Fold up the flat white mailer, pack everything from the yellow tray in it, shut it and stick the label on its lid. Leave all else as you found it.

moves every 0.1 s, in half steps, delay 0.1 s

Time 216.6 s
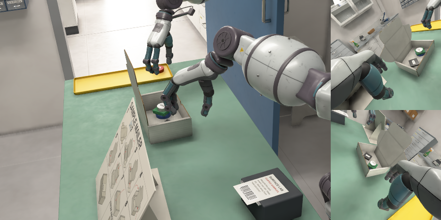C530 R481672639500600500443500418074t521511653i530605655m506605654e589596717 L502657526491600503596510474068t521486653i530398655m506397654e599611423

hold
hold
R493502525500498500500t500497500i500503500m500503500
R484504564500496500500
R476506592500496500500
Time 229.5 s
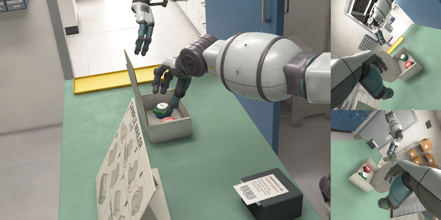C530 R461649629469590468528476407068t522513653i530602654m505602654e572609701 L484648530459590513520523405068t521486653i530398655m506397654e593593423

R466486492499466507500 L467482494499534510500e480528525
R469490490498466505500 L469492499499534507500
R470492487498466505500 L467492503499534507500
R471492482498466505500 L466490510499534507500
R474500478498464505500 L468496516501534506500
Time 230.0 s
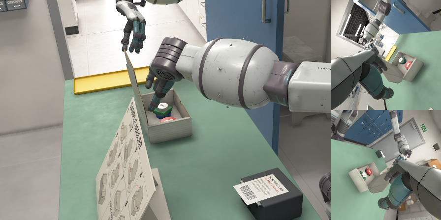C530 R453646625476586456558476422068t522513653i530602654m505602654e555610684 L475644530458587526487523403068t521486653i530398655m506397654e586601432

R478508473499464503500 L468506525503534505500
R481512467498466501500 L468508532503534505500e448510571
R488522454497466502500 L466516542502532503500e445506582
R494538444498468501500 L468528548504530502500e446510591
R505558435500480500500 L476558551503522501500e459522585
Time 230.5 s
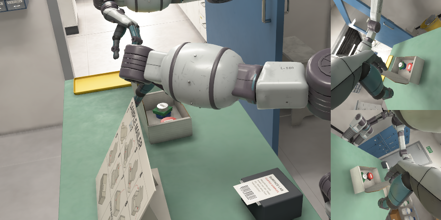C530 R450650614489583446580475446068t521513653i530602654m505602654e540607661 L467647540466584542457526414068t521486653i530398655m506397654e572606453

R515564437502492499500 L482574542499512503500e474528568
R515542462 L491550526
R506510487 L499514510498500501500
R503496501
Rt500504500i500498500m501498500 Lt500496500i500502500m500502500
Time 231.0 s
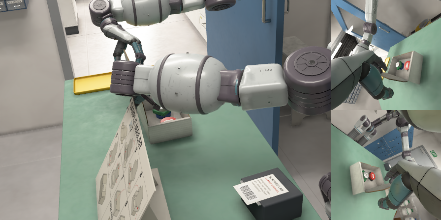C530 R452659606491584446582475449068t521513653i530602654m505602654e540611657 L465657546467584544451525416068t521486653i530398655m506397654e569609462

Rt500507500i500495500m501495500 Lt500493500i500505500m500505500
Ri500495500m500495500
Rt500504500i500495500m500495500 Lt500495500i500505500m500505500
Rt500504500i500495500m500495500 Li500506500m500505500
Ri500495500m500495500 Lt500497500i500506500m500499500
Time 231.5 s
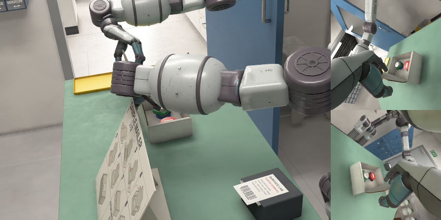C530 R452659606492584446582475449054t522521653i530595655m506595654e540612657 L465658546467584544452525416053t521478653i530406655m506404654e569610462

Rt500503500i500495500m500495500 Lt500497500i500506500m500498500
Rt500504500i500495500m500495500 Lt500497500i500506500
Ri500495500m500495500 Lt500496500i500506500
Rt500504500i500495500m500495500 Lt500496500i500506500
R500500500t500504500i500495500m500501500 Lt500496500i500506500
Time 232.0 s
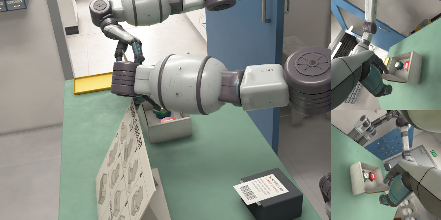C530 R452659605492584446582475449041t522526653i530587655m506588654e540612657 L465658546467584544452525416044t521473653i530415655m506402654e569610462

Rt500504500i500495500m500502500 Lt500496500i500506500
Rt499504500i500495500m500502500 Lt500496500i500507500
Rt499505500i500495500 L500500500t500496500i500507500
Rt500505500i500495500 Lt500496500i500507500
Rt500505500i500495500 Lt500496500i500507499
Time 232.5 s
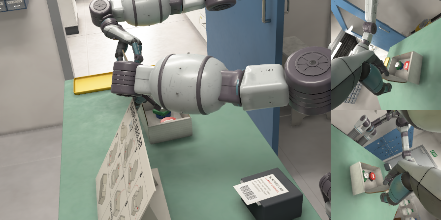C530 R452659605492584446582475449031t521533653i530579655m506589654e540612657 L465658546467584544452525416033t522468653i530426655m506402654e569610462

Rt500504500i500495500 Lt500496500i500507499
Rt500504500i500495500 Lt500496500i500501500
Rt500504500i500495500 Lt500496500
Rt500504500i500495500 Lt500496500
Rt500504500i500494500 Lt500496500
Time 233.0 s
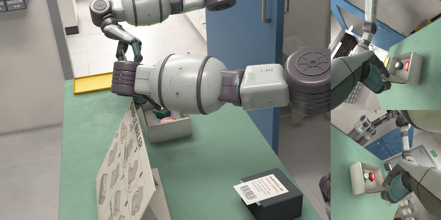C530 R452659605492584446582475449021t522539653i530571655m506589654e540612657 L465658546467584544452525416025t522461653i530429655m506402654e569610462

Rt500504500i500494500 Lt500496500
Rt500504500i500495500 Lt500496500
Rt500501500i500498499 Lt499496500
Rt500504499i500496498m500498500 Lt499496500
Rt501508497i500493497m500497499 Lt500498499i500504499m500501500
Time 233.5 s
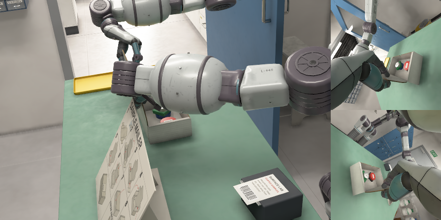C530 R452659605492584446582475449014t522543653i530566655m506589654e540612657 L465658546467584544452525416020t521456653i530429655m506402654e569610462

Rt501510496i499492497m500496499 Lt501495498i499507498m500503500
Rt501508497 Lt501497498i499505498
Rt501504499i499495498 Lt501497499i500504499
R506500503501506502500t501505499m500499500 L506500499498494501500
R512500505500512504500t502506499i500494498 L513500499498490504500
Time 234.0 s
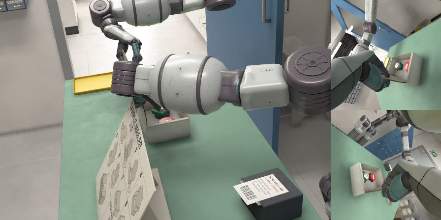C530 R452660605491584446581475447010t521545652i529564654m506586654e541613659 L465658546466584543453525415015t521454652i530432654m506405654e569610461

R516498507500514504500t502508498i500494498m500498500 L519500501498488504500t500497499i500504499
R515498510499514503500i500494498 L519498501499486503500t501496499i499505498m500501499
R512500509499514503500t503508498i500493498m500496499 L516498500499486503500t502495498
R513500506500514504500t504508498i500494498 L515500498499488503500t503494499i500505498m500502500
R514500508500514504500 L515500498498488504500t503494498i500506498
